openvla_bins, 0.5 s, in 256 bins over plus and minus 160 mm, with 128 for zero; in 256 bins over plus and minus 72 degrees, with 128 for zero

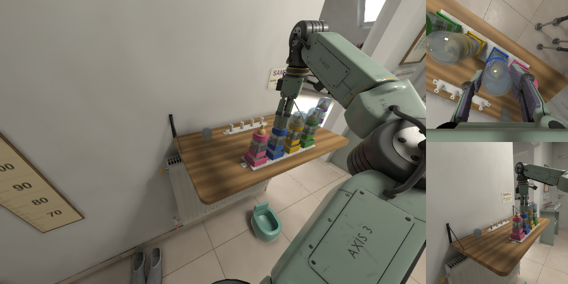R 259 -86 527, 1 82 57, -56 48 -68, 53. Base. Camera 406, 0 -82 -57

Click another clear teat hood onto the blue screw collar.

129 132 130 128 128 129 112 128 128 128
